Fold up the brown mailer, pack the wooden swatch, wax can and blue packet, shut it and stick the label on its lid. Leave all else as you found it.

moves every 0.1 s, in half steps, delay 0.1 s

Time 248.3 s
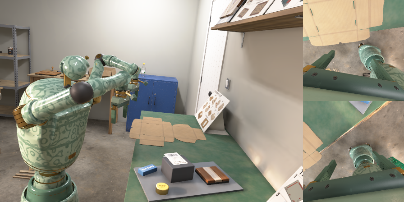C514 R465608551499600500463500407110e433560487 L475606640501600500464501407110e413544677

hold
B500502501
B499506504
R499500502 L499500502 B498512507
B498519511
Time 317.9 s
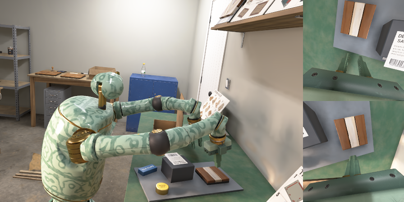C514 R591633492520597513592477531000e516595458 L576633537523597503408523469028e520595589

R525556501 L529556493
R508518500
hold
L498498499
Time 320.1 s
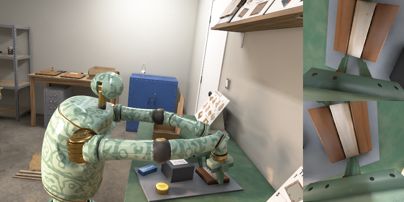C514 R595652496522597510592476530000e517602460 L584655530524597505408524469028e521606579

R490424520 L496422484
R490422520 L496420484
R490424522 L496422484
R485428525506498502500 L491426487494502498500
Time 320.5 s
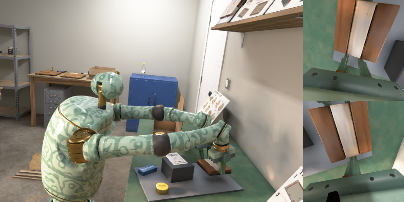C514 R595637496522597510592476531000e516595464 L584640530524597505408524469028e520598576

R461444529506502502500 L471440492494506498500
R437462532506508502500 L451458499494512498500
R422480532506510502500 L439476504494514498500
R416490533508510502500 L433488508494516498500
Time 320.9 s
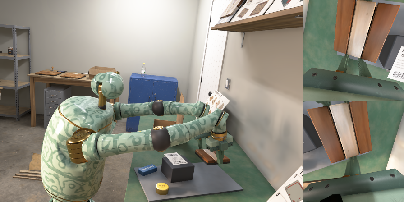C514 R587627498523597508593476526000e514589454 L577630532524597504407525473028e519593586

R412494532508510502500 L431494510494516500500
R415496528506510502500 L430496512494516500500
R416496526506510502500 L430496514496516501500
R416494526506512502500 L430494514496516501500
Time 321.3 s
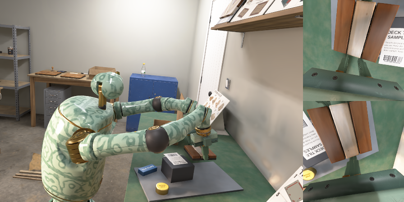C514 R570627502524597507595475517000e509584443 L564629537525597501405525482028e518592600

R414494524505512504500 L430496514498516501500
R416496525503512503500 L430496514498516501500
R416496525504512501500 L432498514498516501500
R416494525504512501500 L432496514498516501500
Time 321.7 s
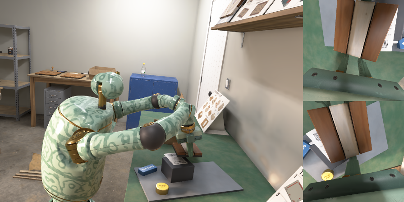C514 R553626505524597505597475508000e505578438 L550629541526597498404525492028e515591610

R416494525504512501500 L430496512498516501500
R423496524504512501500 L435496511498514501500
R452496518504508501500 L457498505497510503500
R480496511
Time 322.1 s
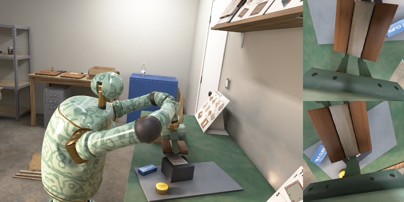C514 R536626509525597504597475499000e502573438 L537629544525597495403525500028e513589616

L495498495
hold
R498496508
hold
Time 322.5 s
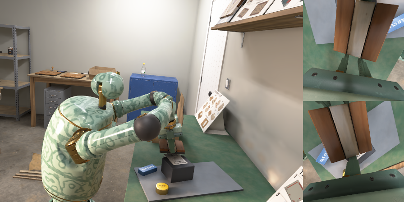C514 R536626509524597504597476498000e502572438 L536629544524597495403524501028e513589617

B500501500
B500502500
L495498495498502499500 B500504500
B500506500
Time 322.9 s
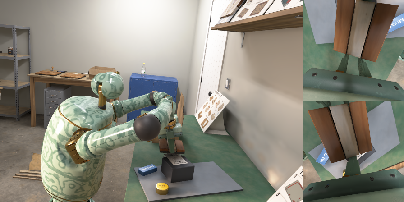C514 R536626510524597504597476498000e502572439 L536629545524597495403524501028e513589617

B500507500
B500508500
B500509500
B500510500
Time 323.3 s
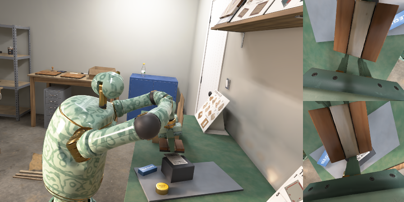C514 R536626513524597504597476498000e502572442 L537629548524597496403524501028e513589621

B500510500
B500511500
B500511500
B500510500
